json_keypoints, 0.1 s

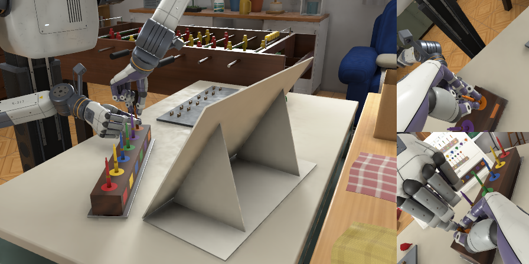R 419 -5 73, 62 74 -28, 77 -64 0, 0, tips 15 37 124, 17 54 126, 7 44 67, -10 41 59, -22 41 54. L 418 -6 109, 1 1 -100, 100 4 1, 4, tips 15 -33 124, 15 -61 126, 7 -43 74, -10 -40 66, -22 -39 59. Base. Camera 1149 -628 448, -58 71 -40, 77 63 0
{"right": {"points": [344.7, -93.7, 106.3, 411.0, 1.2, 73.2, 426.4, -11.7, 73.1], "thumb": [15.3, 36.7, 124.1], "index": [16.6, 53.5, 126.2], "middle": [6.5, 44.5, 67.2], "ring": [-9.8, 41.3, 59.2], "little": [-21.8, 40.8, 54.0]}, "left": {"points": [416.7, -6.7, 228.7, 430.0, -5.3, 108.8, 405.7, -6.4, 108.6], "thumb": [14.7, -32.7, 124.4], "index": [15.4, -60.8, 125.5], "middle": [6.6, -43.1, 73.9], "ring": [-10.1, -39.7, 65.9], "little": [-21.5, -39.1, 59.4]}, "base": [0.0, 0.0, 0.000]}

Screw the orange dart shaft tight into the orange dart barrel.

{"right": {"points": [345.2, -93.4, 105.9, 411.2, 1.9, 73.1, 426.9, -11.3, 73.0], "thumb": [15.4, 42.6, 122.2], "index": [17.6, 47.5, 124.2], "middle": [6.5, 44.5, 66.2], "ring": [-9.9, 41.5, 59.4], "little": [-21.5, 40.8, 54.1]}, "left": {"points": [418.1, -5.4, 228.7, 429.0, 0.9, 108.7, 408.4, -12.0, 108.6], "thumb": [14.7, -32.8, 124.4], "index": [15.6, -61.4, 125.1], "middle": [6.5, -43.4, 73.3], "ring": [-10.1, -39.7, 66.0], "little": [-20.9, -39.2, 58.7]}}
